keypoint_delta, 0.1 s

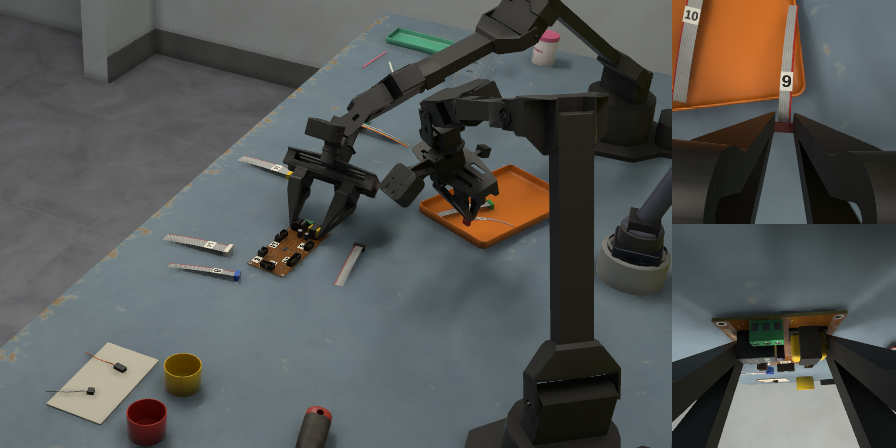R 23 839 1331, -36 64 -68, 88 -1 -47, 46. L 255 793 1318, 32 93 19, 53 -1 -85, 11. Camera 857, 4 53 85, 100 -8 0

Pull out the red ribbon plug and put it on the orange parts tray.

R500500500509500495491500504 L514512515491501520497501500
